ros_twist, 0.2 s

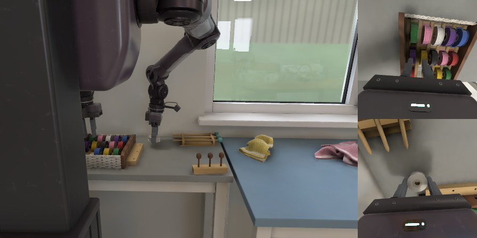R 560 -124 40, 0 9 -100, -100 2 0, 51. L 454 120 88, 0 -7 -100, -1 -100 7, 24. Camera -468 -228 411, 96 0 -27, 0 -100 1

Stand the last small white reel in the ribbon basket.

right_twist: {linear: {x: -0.048, y: 0.051, z: 0.073}, angular: {x: 0.68, y: -0.01, z: -0.01}}
right_gripper: {position: 0.041}
left_twist: {linear: {x: 0.050, y: -0.139, z: 0.069}, angular: {x: -0.70, y: 0.00, z: 0.00}}
left_gripper: {position: 0.024}
